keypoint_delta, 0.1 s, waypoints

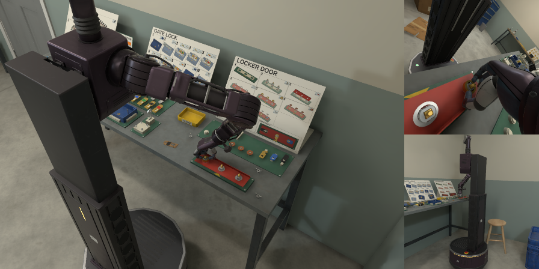R 14 981 900, 0 100 -1, -99 0 11, 13, tips 14 20 91, 14 56 92, 5 37 57, -8 34 51, -17 33 46. Base. Camera 1803, 0 68 73, 100 0 0

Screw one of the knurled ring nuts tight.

R499500497484501498514501507t501510497i501491496m500500498r500500500l500500499 B501499500
